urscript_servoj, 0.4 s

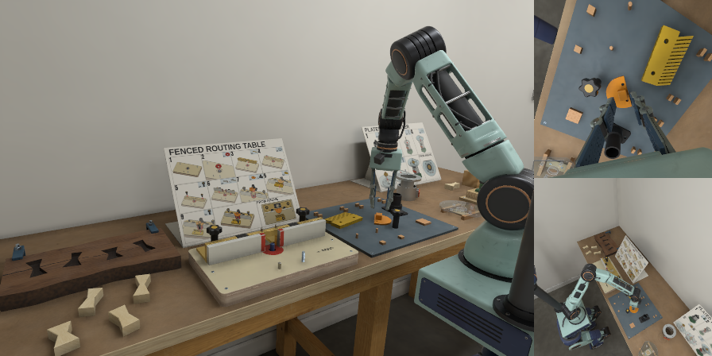R joints -17 37 -48 104 33 54 3, 488 -162 66, 1 -1 -100, 75 66 0, 34. Torso joints 285. Base. Camera -291 760 474, 82 -50 -28, -51 -86 2
servoj([-0.2904, 0.6424, -0.8382, 1.8091, 0.5808, 0.9444, 0.0456])
rq_move(192)
set_torso([0.285])
set_base([0.000, 0.000, 0.0000])

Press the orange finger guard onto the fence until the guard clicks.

servoj([-0.2858, 0.6447, -0.8310, 1.8214, 0.5873, 0.9279, 0.0369])
rq_move(193)
